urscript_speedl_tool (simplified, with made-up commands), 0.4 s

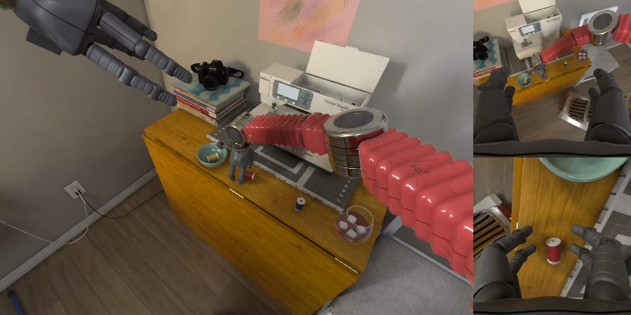R 18 649 543, 1 99 13, 37 -12 92, 60, tips 18 -38 147, 18 38 146, -18 38 147, -18 -37 147. L -117 142 328, 62 68 39, 50 5 -86, 126, tips 18 74 147, 18 -74 147, -18 -74 147, -18 74 147. Camera 675, 0 73 69, 100 0 0

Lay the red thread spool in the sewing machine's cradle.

right: speedl(in_tool([-0.011, 0.019, -0.042, -0.08, 0.06, 0.58]), a=5)
right: rq_move(135)
right: set_thumb([0.000, 0.000, 0.000])
right: set_index([0.000, 0.000, 0.000])
right: set_middle([0.000, 0.000, 0.000])
right: set_ring([0.000, 0.000, 0.000])
left: speedl(in_tool([0.000, 0.000, 0.000, 0.00, 0.00, 0.00]), a=5)
left: rq_move(0)
left: set_thumb([0.000, 0.000, 0.000])
left: set_index([0.000, 0.000, 0.000])
left: set_middle([0.000, 0.000, 0.000])
left: set_ring([0.000, 0.000, 0.000])
